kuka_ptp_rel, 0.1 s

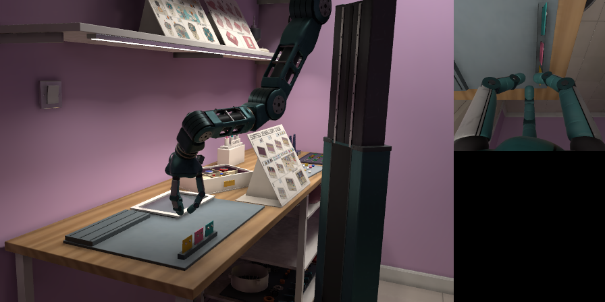R joints -25 27 60 -39 -93 -81, 504 118 125, 0 0 -100, -27 96 0, 17, tips 0 -17 152, 14 8 152, -14 8 152. Torso joints 840. Base. Camera 781 1247 489, -33 -93 -17, -94 33 2

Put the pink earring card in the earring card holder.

PTP_REL {A1 -0.04, A2 0.15, A3 -1.61, A4 0.63, A5 -1.72, A6 4.42}
GRIP(17.4)
SET_base({forward 0.0, left 0.0, turn_left -0.05})
